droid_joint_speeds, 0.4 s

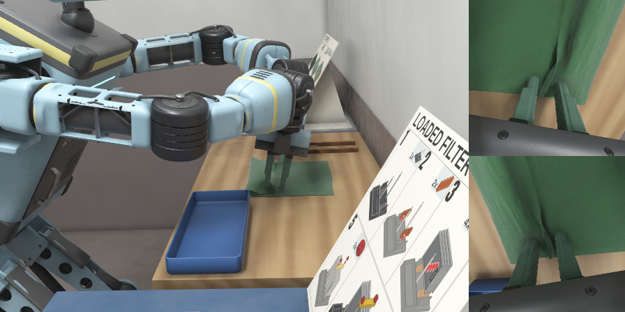R joints 112 12 -79 71 88 -100 -30, 549 -47 23, -21 1 -98, 98 -1 -21, 22. L joints 128 27 -105 82 -74 85 -37, 546 150 25, -20 -1 -98, -98 0 20, 22. Torso joints 332. Base. Camera 598 -1193 413, -11 96 -27, 99 10 -6

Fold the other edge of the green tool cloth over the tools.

[0.15, -0.20, 0.02, -0.55, -0.13, 0.03, -0.36, 0.77, 0.03, -0.18, 0.06, -0.48, -0.06, 0.06, -0.27, 0.77, 0.000, 0.000, 0.000, 0.000]
